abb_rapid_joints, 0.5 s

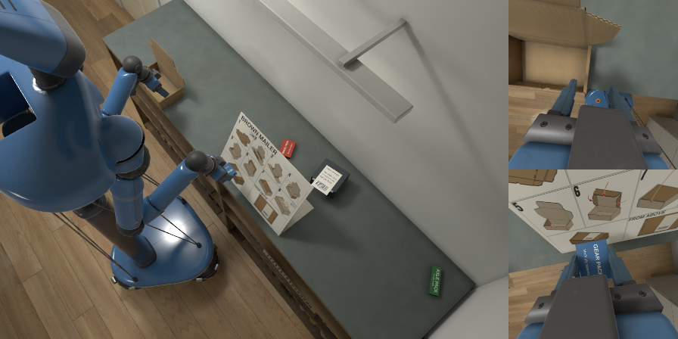R joints 0 -24 141 0 -91 0, 365 -215 146, 44 0 -90, 0 -100 0, 55. L joints 19 -15 137 7 -103 -17, 375 290 148, 34 0 -94, -1 -100 0, 60. Torso joints 788. Base. Camera 53 -870 1574, 26 37 -89, 80 -60 -2
T_ROB_R: MoveAbsJ [-0.2,-23.8,140.9,-0.1,-91.2,0.4], vmax, fine, tool0;
T_ROB_R: g_MoveTo 54.7;
T_ROB_L: MoveAbsJ [19.1,-15.1,136.7,6.8,-102.7,-16.8], vmax, fine, tool0;
T_ROB_L: g_MoveTo 60.1;
Set_torso [788.0];
Set_base [0.0,0.0,0.0];

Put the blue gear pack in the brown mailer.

T_ROB_R: MoveAbsJ [-0.1,-23.8,140.9,0.0,-91.2,0.3], vmax, fine, tool0;
T_ROB_R: g_MoveTo 51.8;
T_ROB_L: MoveAbsJ [19.0,-15.1,136.8,6.7,-102.7,-16.7], vmax, fine, tool0;
Set_base [-11.1,124.1,-0.3];
